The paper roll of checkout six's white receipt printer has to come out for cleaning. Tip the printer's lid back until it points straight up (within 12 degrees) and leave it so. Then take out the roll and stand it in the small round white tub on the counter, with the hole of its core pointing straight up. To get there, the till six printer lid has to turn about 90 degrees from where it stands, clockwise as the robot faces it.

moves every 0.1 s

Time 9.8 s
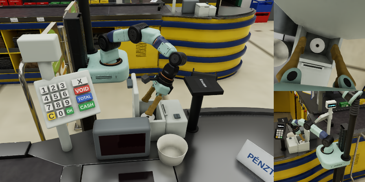C534 R509635418453588494488500599074e502571457

R500500500
hold
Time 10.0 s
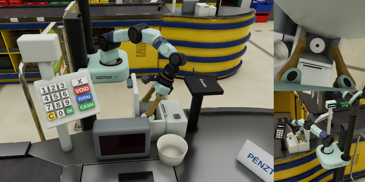C534 R509635418454588494488500599074e502571457

hold
R500510500
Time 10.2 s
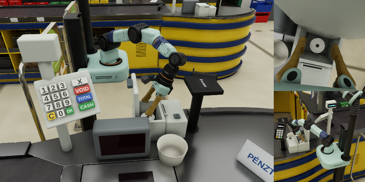C534 R509635418454588494488500599074e502570457

R500521500
R500527500
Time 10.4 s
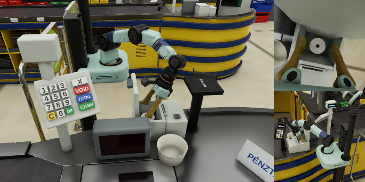C534 R509639418454588494488500599074e502572457

R500526500
R500522500500500500500
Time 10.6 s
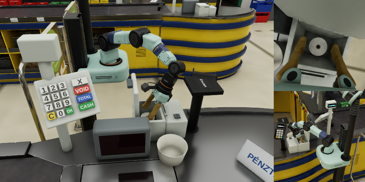C534 R509644418454588494488500599074e503575456

R500518500500500500481
R500511499
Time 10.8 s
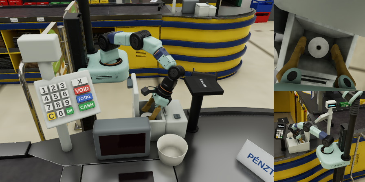C534 R509649418453588494488500599074e504577455

R500506499
hold
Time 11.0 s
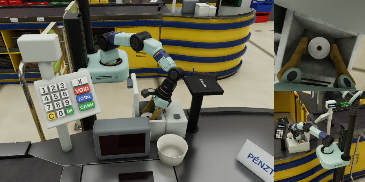C534 R509650418453588494488500599066e504578455

hold
hold
hold
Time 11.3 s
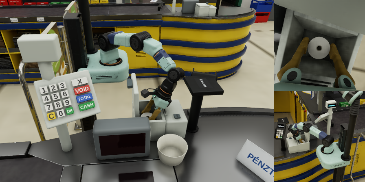C534 R509650418454588494488500599059e504578455

R500489500500498500500
R501476500500495500500
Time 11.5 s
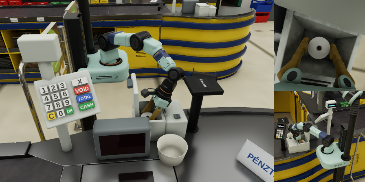C534 R509650418454588494488500599059e503577455

R501464499500491500500
R501458497500487500500
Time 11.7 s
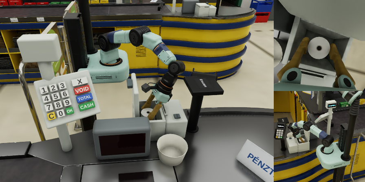C534 R509642417454589491481500598059e502571457

R502460494500484501500
R503467492500482501500
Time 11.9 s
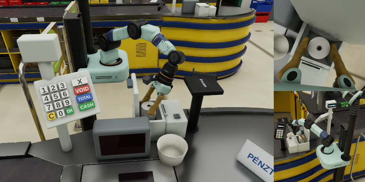C534 R509635417456589487473501596059e501566459

R505476489500481501500
R506482488500481500500
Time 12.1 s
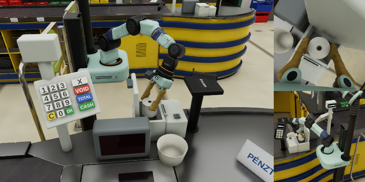C534 R510628414458588480457500590059e500563461

R507486487500481500500
R508489487500481500500
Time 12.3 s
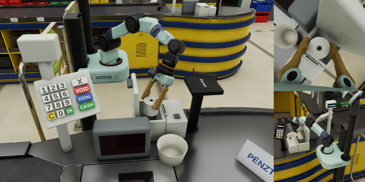C534 R512625412461588474445500583059e499561462

R509492486500481500500
R509494486500481500500
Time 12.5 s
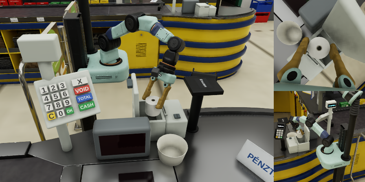C534 R513623409465588469434500575059e499560462

R509496486500481499500
R509497486500481499500
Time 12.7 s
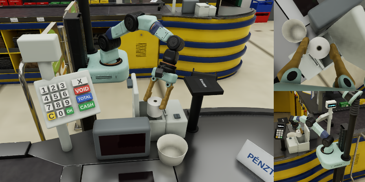C534 R515622406468589466426500567059e498560462

R509498486500481500500
R509498485500481500500
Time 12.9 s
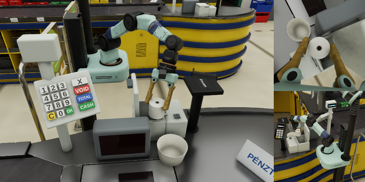C534 R517622403475589461416500554059e497559462

R509499485500482499500
R508501485500482499500
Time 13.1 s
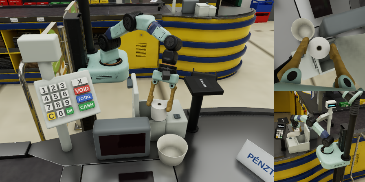C534 R519621399481589459409500542059e497559461

R507502485499481500500
R507503485499481500500
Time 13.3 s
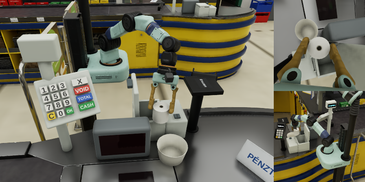C534 R520622397485589457405500532059e496560460

R508504485500481500500
R508506485500481500500
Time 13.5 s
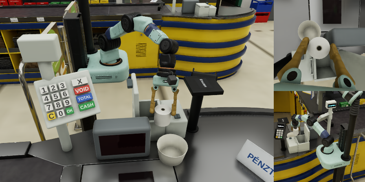C534 R522623394491589455402500519059e495560459

R508509484500481500500
R509512484499481500500
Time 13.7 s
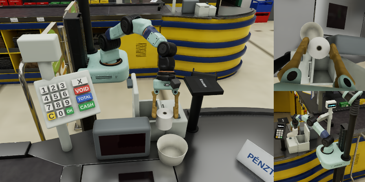C534 R524625390499589454400500502059e494562457

R510518484499482500500
R510521485500485499500
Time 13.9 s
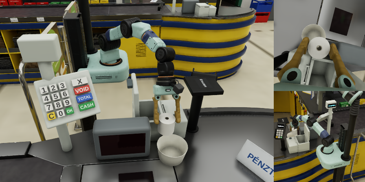C534 R526628386505589454401500488059e494565454

R507514490500491499500
R503505496
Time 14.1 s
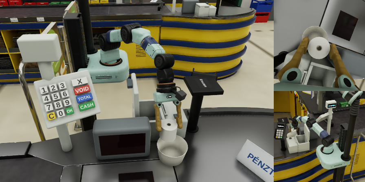C534 R528632384509589455402500481059e494569452

hold
hold
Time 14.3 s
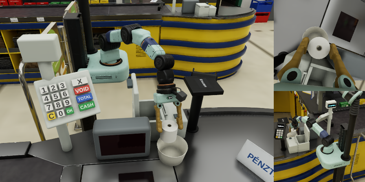C534 R528632384509589455402500480059e495569452

hold
hold
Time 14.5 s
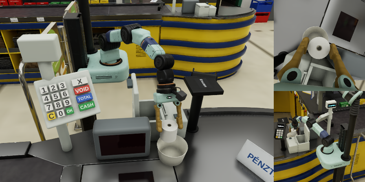C534 R528632384509589455402500480059e495569452

R503511496500497500500
R506522492500494500500
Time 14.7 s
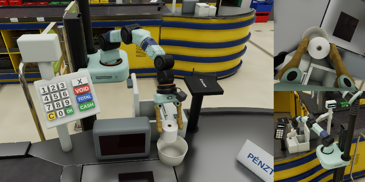C534 R528634383510589455402500479059e495571451

R507530491499493500500
R507531493499495500500
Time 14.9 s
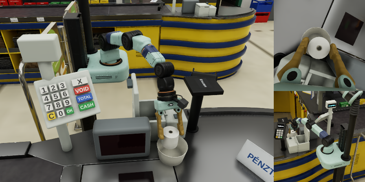C534 R530640381512589455403500474059e495576449

R505529495
R504524497500498500500
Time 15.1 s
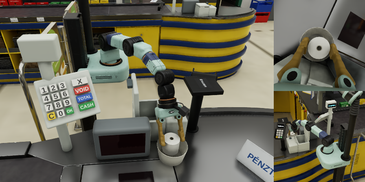C534 R531647380513589455404500472059e496582448

R502518499
R501513500500500500510
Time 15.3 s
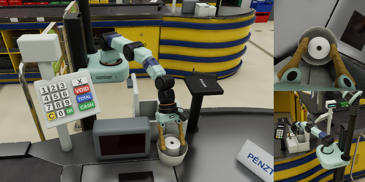C534 R531651380513589456404500471059e497586448

R500507500500500500505
hold
